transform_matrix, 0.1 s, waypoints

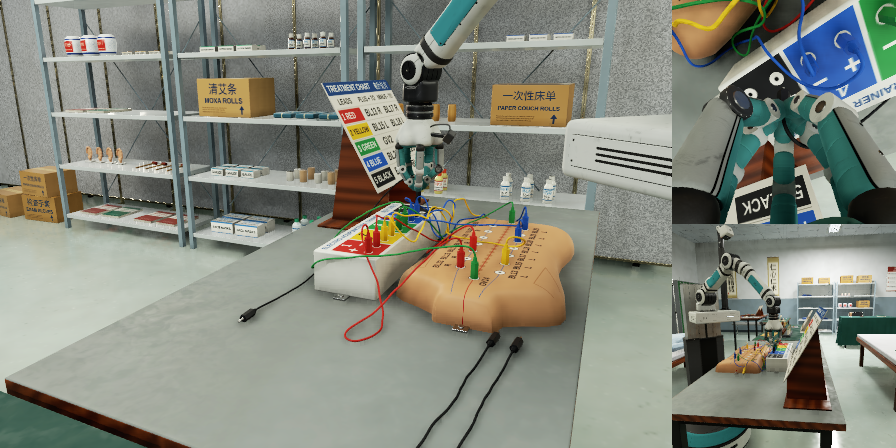R 634 199 144, 0 0 -100, 66 75 0, 0, tips 0 -9 143, 9 -3 145, 5 4 145, -3 4 144, -6 -4 146. Base. Camera -458 756 395, 91 -30 -27, -32 -95 -1
matrix: -0.753 0.658 -0.001 0.634 0.658 0.753 0.001 0.199 0.002 0.000 -1.000 0.144; gripper: 0.000; thumb: 0.000 -0.009 0.143; index: 0.009 -0.003 0.145; middle: 0.005 0.004 0.145; ring: -0.003 0.004 0.144; little: -0.006 -0.004 0.146
base: 0.000 0.000 0.000

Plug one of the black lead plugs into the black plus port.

matrix: -0.743 0.669 0.002 0.631 0.669 0.743 -0.003 0.196 -0.003 -0.001 -1.000 0.142; gripper: 0.029; thumb: 0.000 0.011 0.127; index: -0.025 0.008 0.113; middle: -0.017 -0.023 0.113; ring: 0.017 -0.023 0.113; little: 0.028 0.010 0.112
base: -0.001 0.000 0.000
